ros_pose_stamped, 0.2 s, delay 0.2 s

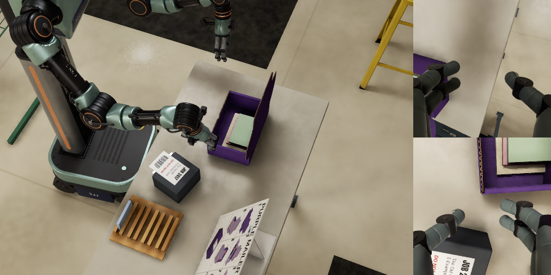R 589 -285 118, 11 23 -97, 99 -11 8, 43, tips 0 -31 145, 12 29 146, -12 30 147. L 569 108 108, 10 -32 -94, 4 95 -32, 56, tips 0 37 146, 12 -35 147, -12 -35 147. Base. Camera 886 -1204 1767, -15 49 -86, 97 24 -3
right_pose: {position: {x: 0.5886, y: -0.2855, z: 0.1184}, orientation: {x: -0.737, y: -0.663, z: -0.119, w: 0.051}}
right_gripper: {position: 0.0429}
right_thumb: {thumb_x: 0.0000, thumb_y: -0.0305, thumb_z: 0.1454}
right_index: {index_x: 0.0115, index_y: 0.0295, index_z: 0.1464}
right_middle: {middle_x: -0.0115, middle_y: 0.0296, middle_z: 0.1467}
left_pose: {position: {x: 0.5695, y: 0.1085, z: 0.1075}, orientation: {x: 0.009, y: 0.986, z: -0.161, w: 0.053}}
left_gripper: {position: 0.0557}
left_thumb: {thumb_x: 0.0000, thumb_y: 0.0375, thumb_z: 0.1458}
left_index: {index_x: 0.0115, index_y: -0.0352, index_z: 0.1468}
left_middle: {middle_x: -0.0115, middle_y: -0.0354, middle_z: 0.1466}
base: {forward: 0.0000, left: 0.0000, turn_left: 0.000}

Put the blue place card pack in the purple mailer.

right_pose: {position: {x: 0.5351, y: -0.3706, z: 0.1137}, orientation: {x: -0.740, y: -0.660, z: -0.111, w: 0.062}}
right_thumb: {thumb_x: 0.0000, thumb_y: -0.0311, thumb_z: 0.1453}
right_index: {index_x: 0.0115, index_y: 0.0294, index_z: 0.1464}
right_middle: {middle_x: -0.0115, middle_y: 0.0300, middle_z: 0.1466}
left_pose: {position: {x: 0.5693, y: 0.1081, z: 0.1078}, orientation: {x: 0.009, y: 0.986, z: -0.161, w: 0.054}}
left_gripper: {position: 0.0553}
left_index: {index_x: 0.0115, index_y: -0.0355, index_z: 0.1468}
left_middle: {middle_x: -0.0115, middle_y: -0.0350, middle_z: 0.1467}
base: {forward: 0.0000, left: 0.0001, turn_left: 0.000}
